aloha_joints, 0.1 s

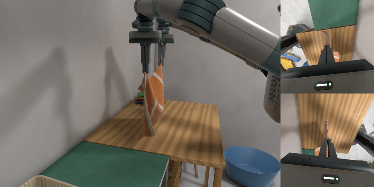R joints 116 34 -96 82 -66 97 -42, 653 -205 1128, 0 11 -99, -100 -1 0, 6. L joints 118 26 -99 80 -62 93 -36, 651 120 1129, -1 -11 -99, 100 1 -1, 2. Torso joints 632. Base. Camera 400 1005 1254, 29 -93 -24, -95 -30 1
[2.062, 0.449, -1.735, 1.389, -1.080, 1.620, -0.623, 0.02, 2.024, 0.600, -1.671, 1.422, -1.156, 1.697, -0.727, 0.05, 0.632, 0.000, 0.000, 0.000]

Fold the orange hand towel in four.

[2.062, 0.449, -1.736, 1.390, -1.080, 1.620, -0.621, 0.00, 2.025, 0.599, -1.672, 1.422, -1.157, 1.698, -0.728, 0.03, 0.632, 0.000, 0.000, 0.001]
